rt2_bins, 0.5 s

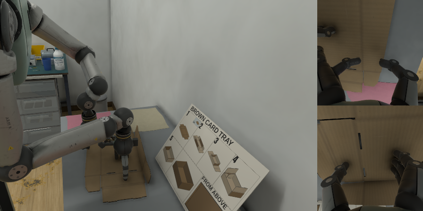R 401 -106 19, 1 0 -100, 16 99 1, 105, tips 0 -62 145, 23 62 146, 0 61 147, -23 61 147. L 308 35 30, 8 -3 -100, -97 22 -9, 40, tips 0 29 129, 23 -103 129, 0 -28 131, -23 -103 129. Base. Camera 202 -793 670, 39 80 -45, 91 -41 8

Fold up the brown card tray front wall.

0 126 129 129 128 127 133 71 128 128 128 128 126 128 128 127 128 128 128 128 128 128 128 128 128 128 175 128 128 128 128 128 128 128 128 128 128 128 128 128 128 128
